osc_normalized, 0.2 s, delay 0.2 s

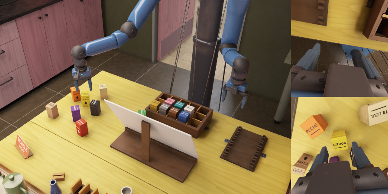R 617 -406 116, 0 0 -100, -63 77 0, 62. L 301 341 127, 0 0 -100, 0 -100 0, 94. Base. Camera 1581 624 1074, -67 -43 -60, -54 84 0

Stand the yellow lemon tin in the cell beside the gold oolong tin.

[0.002, -0.001, -0.042, 0.000, 0.000, 0.000, -0.31, 0.000, 0.000, 0.000, 0.000, 0.000, 0.000, -1.00, 0.000, 0.000, 0.000]
